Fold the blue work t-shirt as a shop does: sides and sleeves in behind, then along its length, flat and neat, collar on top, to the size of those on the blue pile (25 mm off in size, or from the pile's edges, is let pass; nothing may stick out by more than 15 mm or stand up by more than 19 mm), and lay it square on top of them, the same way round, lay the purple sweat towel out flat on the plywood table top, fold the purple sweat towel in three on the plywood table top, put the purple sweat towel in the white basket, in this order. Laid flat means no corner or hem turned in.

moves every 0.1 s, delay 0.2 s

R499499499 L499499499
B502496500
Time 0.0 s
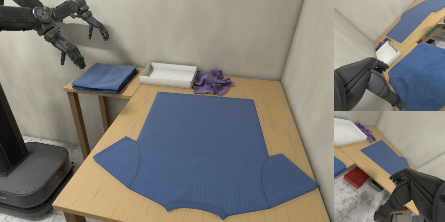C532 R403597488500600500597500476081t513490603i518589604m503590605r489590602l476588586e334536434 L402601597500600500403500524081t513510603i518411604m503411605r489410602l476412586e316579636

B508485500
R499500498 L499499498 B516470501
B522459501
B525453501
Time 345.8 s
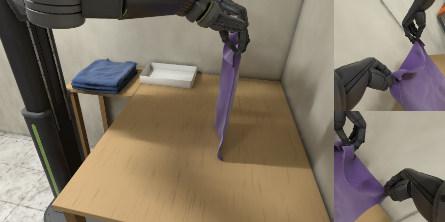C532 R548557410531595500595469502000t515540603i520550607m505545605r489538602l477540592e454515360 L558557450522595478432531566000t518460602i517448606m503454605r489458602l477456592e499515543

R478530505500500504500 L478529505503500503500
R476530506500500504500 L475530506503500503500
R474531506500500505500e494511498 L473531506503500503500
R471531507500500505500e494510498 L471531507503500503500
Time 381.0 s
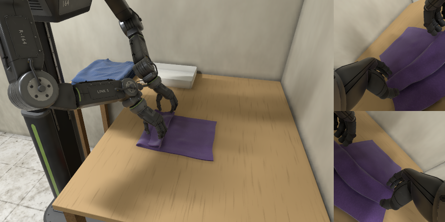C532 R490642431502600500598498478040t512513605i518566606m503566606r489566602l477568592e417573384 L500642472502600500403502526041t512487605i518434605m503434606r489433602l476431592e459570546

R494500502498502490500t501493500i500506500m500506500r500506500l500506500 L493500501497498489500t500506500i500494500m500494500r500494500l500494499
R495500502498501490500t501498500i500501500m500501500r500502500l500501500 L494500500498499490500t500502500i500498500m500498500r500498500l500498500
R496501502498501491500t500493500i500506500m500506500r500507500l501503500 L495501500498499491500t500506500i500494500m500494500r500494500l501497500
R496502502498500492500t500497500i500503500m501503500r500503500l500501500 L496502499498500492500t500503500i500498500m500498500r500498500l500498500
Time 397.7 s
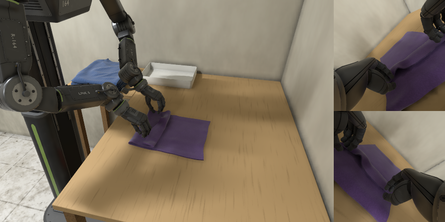C532 R478645435514599497597486482005t513533603i518548604m504553604r489552602l477554592e405576385 L489645472513599495405514529011t513472604i517449605m503449605r489447602l476438592e449573549

R499506500i500502501 L499506500
R499505500500500501500 L499507500l500501500
R499504501
Re504499499
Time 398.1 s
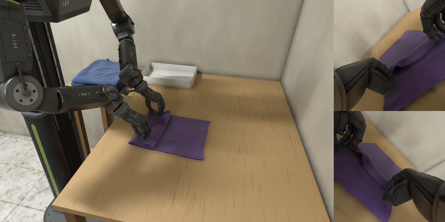C532 R478647435513599497597487482012t512527604i518551605m504552605r489552602l477554592e405576386 L489647472512599496405513529013t513473604i517448605m503448605r489447602l477446591e449573548

hold
hold
hold
hold
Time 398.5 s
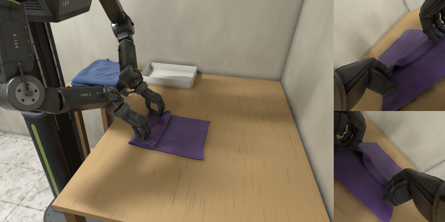C532 R478648435512599497597488482012t512527604i518552605m504552605r489552602l477554592e406576386 L489648472512599495405513529013t513473604i517448605m503448605r489447602l477446592e448573547

R499500500500500498500 L500501500500500499500
R498501500500500496500 L501501500500500498500
R498502501499500494500 L501502500500500496500
R498502501499500494500 L500502500499499496500
R498502501499501494500 L500502500499499495500
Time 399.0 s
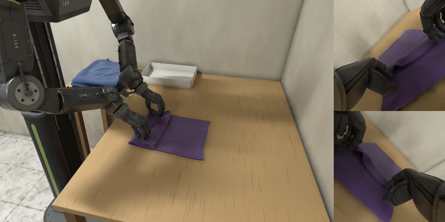C532 R478648435514599497597485482012t512527604i518552605m504552605r489552602l477554592e406576386 L490648472514599495405514529013t513473604i517448605m503448605r489447602l477446592e448574547

R497502500499501494500 L499502500499499496500
R498502500499500495500 L499502500499500496500
R498502500499500496500 L499502500499500497500
R499502500500500497500 L499503500499500497500
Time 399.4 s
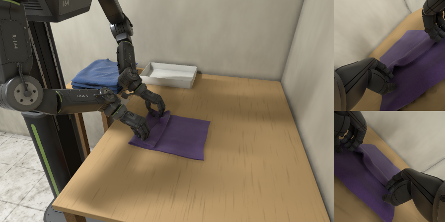C532 R477649435521598496596478481012t512527604i518552605m504552605r489552602l477554592e404577388 L490649472518598495406519528013t513473604i517448605m503448605r489447602l477446592e447574546

R499503500500500497500
R499502500500500497500 L499502500500500497500
R498502500499500497500 L499502500
L499502500500500498500
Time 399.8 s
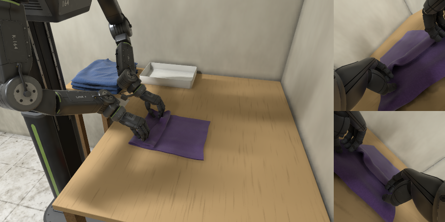C532 R477650435525597496595475481012t512527604i518552605m504552605r489552602l477554592e403577388 L490650472521597494407522528013t513473604i517448605m503448605r489447602l477446592e446575546

R499501500 L499501500
hold
hold
R501501500501500504500t500497500i500502500m500502500r500502500l500502500 L501501500500500502500t500502500i500498500m500498500r500498500l500498500
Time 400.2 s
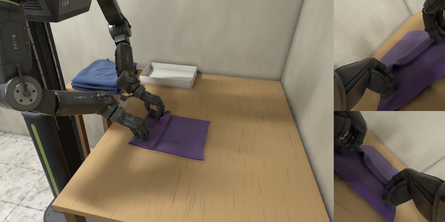C532 R477650435527596495594473482012t512527604i518552605m504552605r489552602l477554592e403577389 L490650472523597494407524528013t513473604i517448605m503448605r489447602l477446592e445575545

R503501500502500507500t500496500i500503500m500503500r500503500l500503500 L502501500500501504500t500504500i500497500m500497500r500497500l500496500
R504501499502500508500t501494501i500504500m500504500r500504500l500504500 L503501499501501505500t500505500i500497500m500497500
R504501499501500507500t501494501 L504501499501500505500t500506501i500497500m500497500r500497500l500497500
R504501499501500505500t501492501i500503500m500504500r500504500l500503500 L503500499501500504500t500508501i500497500m500497500r500497500l500497500
R503501500501500504500 L503500499501500503500t500508501i500497500m500497500r500497500l500497500
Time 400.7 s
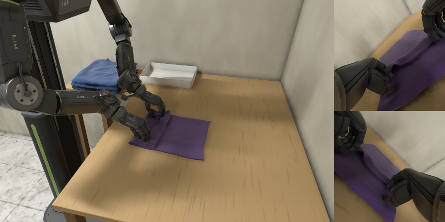C532 R478650435521598496596478481016t512526604i518554605m504554605r489554602l477556592e404577389 L490651472520598494406521529016t513474604i518446605m503445605r489445602l477443592e446575546

R503501500501500503500t501491500i500504500m500504500r500504500l500504500 L503501500501500503500t500509500i500497500m500497500r500497500l500497500
R503501500i500502500m500502500r500502500l500502500 L503501499i500497500
R503501499500500502500t501489500i500504500m500504500r500504500l500504500 L502501500501500502500t500510500i500496500m500497500r500497500l500497500
R502500499500500502500 L502500499501500502500t500510501m500497500r500497500l500497500
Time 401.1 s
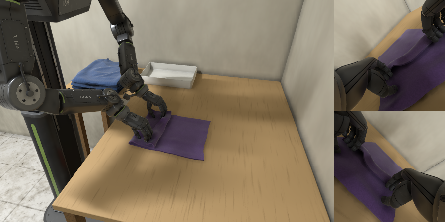C532 R479651435516599497597484481023t512521604i518557605m503558605r489558602l477560592e406577388 L491651471516599495406516529025t512479604i518442605m503442605r489442602l477440592e448575545

R502500500500500502500t501489500i500504500m500504500r500504500l500504500 L502500500501500502500t500510501i500497500m500496500r500496500l500496500
R502501500500500502500t501490501i500503500m500503500r500503500l500503500 Lt500510501i500497500m500496500r500496500l500496500
R502501500t501489500i500504500m500504500r500504500l500504500 L501501500500500502500t501510500i500497500m500496500r500496500l500496500
R501501500500500501500t501490500i500504500l500503500 L501501500i500497500m500497500l500497500
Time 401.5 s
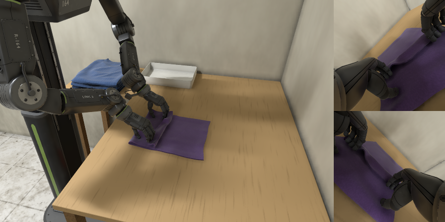C532 R480650435513599498597486481033t513515604i518561605m503562605r489562602l477564592e407577388 L493650471513599496405514529034t512485604i518438605m503438605r489438603l477436592e449574545

R501501500501500501500t501490500i500504500m500504500r500504500l500504500 L502501499t501509500i500497500m500497500r500497500l500497500
R502501500501500501500t500490500i500504500m500504500r500504500l500504500 L502501499501500501500t500508500i500496500m500497500r500496500l500497500
R502501499500500501500i500503500m500504500 Lt500508500i500496500m500497500l500497500
R502501499500500501500t500491500i500504500m500504500r500504500l500504500 L501501500501500501500t501508499i500496500m500496500r500496500l500496500
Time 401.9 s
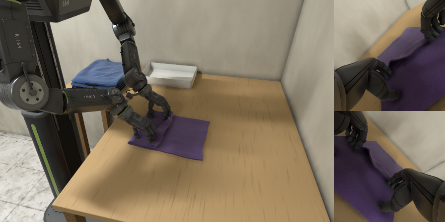C532 R481651435512599498597488481044t513509604i518566605m503565605r489566602l477568592e408577388 L494650471511599496405512529044t513491604i518435605m503434605r489434602l477432592e450574544

R502501499t500492500 L501501500i500497500l501498500
R501501500500500501500t500491500i500504500m500504500r500504500 L502501500500500501500t501507499i500496500m500496500r500496500l500496500
R501501500t500493500l500502500 L501501499
R501501500 L501501499t500504500l500498500
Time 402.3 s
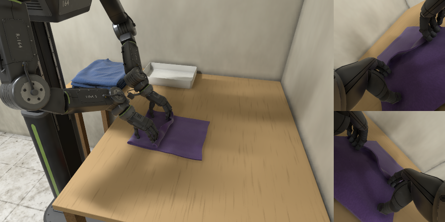C532 R482650434510599498598490481053t513504604i518570605m503570605r489570602l477573592e409577388 L494650470510599497405510529054t513496604i518430605m503430605r489430603l477428592e451574544

R500501499500500500500t500498500i500499500m500499500r500499500l500499500 Lt500502500
Rt500509500i500495500m500497500r500494500l500493500 Lt500500501i500501500r500501500l500502500
R499501500t500519500i499491500m500495500 Lt500491501i500505500m500502500r500506500l500507500
Rt501526498i499488499m500494499 Lt500496501i500499500m500499500r500499500l500502500
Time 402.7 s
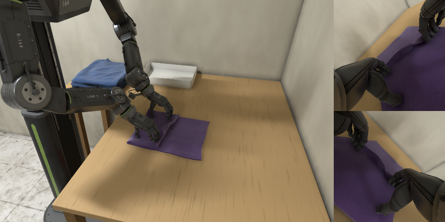C532 R483650434509600499598491481059t513501605i518572605m503572605r489573602l477574592e410577388 L495651470509600497405509529060t512500604i518427605m503428605r489427603l477425592e451574543

R500501500t501519498m500494499r500496500l500497499 Lt500494500i500502500m500501500r500502500l500501500
Ri500493499m500492500r500492500l500493500 Lt501497500i500497500m500499500r500496500l500497500
Ri500494499m500492500r500489500l500490500 Ll500497500
Rt499499500i500496500l500491500 Lt501497500
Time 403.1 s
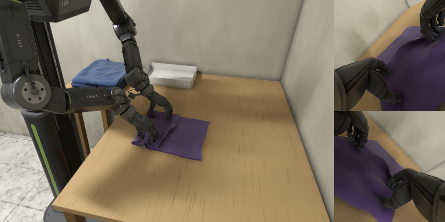C532 R483651434509600499598491481029t513522604i517561605m503566604r489566602l477567592e410577388 L495650470509600497405509529056t512497605i518429605m503428605r489429603l477429592e451574543

Rt499497501m500496500r500494500l500494500
Rr500496500l500496500 Lt501496500
Rt499497501r500496500l500497500
Rm500498501l500497500 Lt501496500
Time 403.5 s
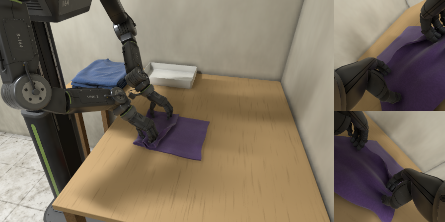C532 R483651434509600499598491481021t513523603i517556604m503559604r489556602l477557592e410577388 L495650470509600497405509529056t512496604i518427605m503427605r489426603l476425592e451574543

hold
Rr500498500
Rl500499500
Rt500496501i501502501m500501500r500501501l499501500 Lt500497501
Rt499486502i501513503m500513501r500515503l498514501
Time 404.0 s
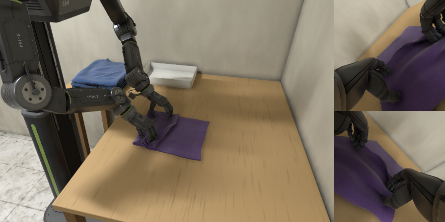C532 R483651434509600498598491481022t513522604i517556605m503557606r489552602l477553592e410577388 L495651470509600497405509529054t513494604i518427605m503427605r489426603l476425592e451574543

Rt500473501i501525502m500527501r500525502l497527498
Rt500470499i500528499m500530499r501530500l500531494
Rt501472496i500523496m500522498l501519495 L500501501t501498500
Rt501478494i500511497r500516497l503509496
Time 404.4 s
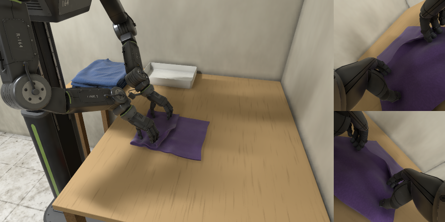C532 R483650434509600499598491481053t512508606i518574608m503574607r489569605l474572592e410577388 L495650470509600497405509529054t512494605i518427605m503427605r489426603l476425592e451574543

Rt501485494r500509498l501504498
Rt500490496
Rl500502499
Rt499499499
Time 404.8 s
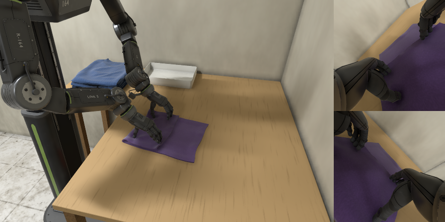C532 R483651434509600499598491481081t514484601i518589604m503590605r489589603l477586587e410577388 L495650470509600497405509529054t513494605i518427605m503427605r489426603l476425592e452574543

Rt500502500 Lt500498500
R500500500t500504501
Rt500505502
Rt499505503
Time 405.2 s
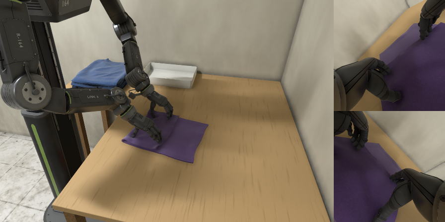C532 R483651434509600499598491481081t513482600i518589604m503590605r490590602l477588586e410577388 L495650470509600497405509529054t513494605i518427605m503427605r489426603l476425592e452574543

Rt499506503
Rt499506503
Rt500506502
R500500499t500506502 Lt499498500
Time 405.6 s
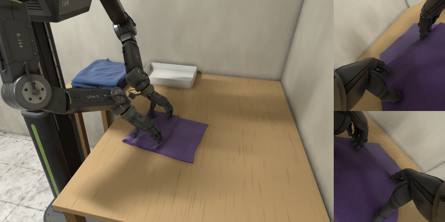C532 R483651434509600499598491481081t512486602i518589604m503590605r490590602l477588586e410577388 L495650470509600497405509529054t513494605i518427605m503427605r489426603l476425592e452574543

R501500499t500506502
R502500499500500500500t500506502
R503500500
R504501500
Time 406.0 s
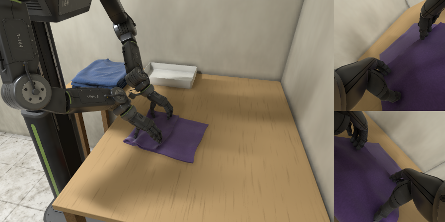C532 R483651434509600499598491481081t512489603i518589604m503590605r490590602l477588586e410577388 L495650470509600497405509529054t513494605i518427605m503427605r489426603l476426592e452574543

R504501500500500500500
R504501499t501504501
R504500499500500501500
R504500499t501504501
